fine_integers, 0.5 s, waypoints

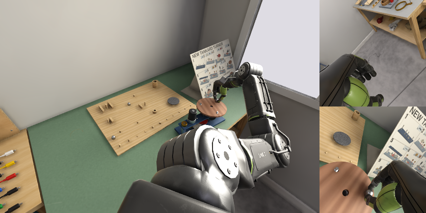R -10 -763 125, 0 -1 -100, 65 -76 0, 3, tips 15 33 123, 16 58 125, 7 45 63, -10 43 56, -22 42 50. L 221 533 284, 1 0 -100, -71 -71 -1, 41, tips 15 -19 124, 21 -75 125, 4 -75 125, -13 -75 121, -28 -76 109. Base. Head -70 40. Camera 46 -79 595, 26 -72 -64, -94 -34 0
-955,-76278,12489,29433,10837,-51,347,1534,3278,12340,1649,5758,12520,655,4491,6256,-1040,4313,5550,-2208,4211,5042,22091,53290,28408,-28961,11996,-60,4052,1519,-1910,12412,2078,-7456,12524,391,-7467,12472,-1266,-7478,12141,-2801,-7648,10903,0,0,0,-12199,6979

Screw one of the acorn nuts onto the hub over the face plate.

3891,-75884,12306,29332,11099,-35,0,1795,4819,11830,1881,4226,11895,652,4497,6254,-1016,4256,5563,-2165,4210,5032,22104,53256,28421,-28965,11994,-55,4039,1517,-1917,12413,2112,-7483,12497,388,-7470,12468,-1247,-7459,12111,-2794,-7652,10900,0,3,0,-12193,6979
